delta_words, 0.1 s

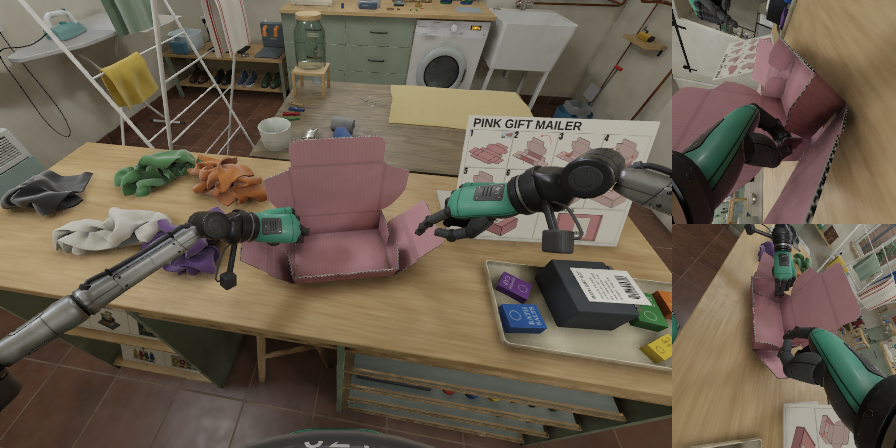R 221 402 336, 5 99 13, -89 -1 45, 0, tips 32 78 95, 28 110 121, 5 40 64, -10 38 59, -22 37 54. L -102 522 437, 10 83 55, -99 15 -3, 0, tips 14 -41 124, 22 -53 125, 7 -53 124, -10 -43 56, -22 -42 51. Base. Head 0 46. Camera 572, 0 73 68, 100 0 0

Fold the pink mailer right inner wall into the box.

R right 7 up 4 away 4 ccw 1 tipright 1t500500500i500500500m500500500r500500500l500500500 L down 3 near 1 tipnear 1t509464479i497519490m498518489r500500500l500500500 B500500500 E501500
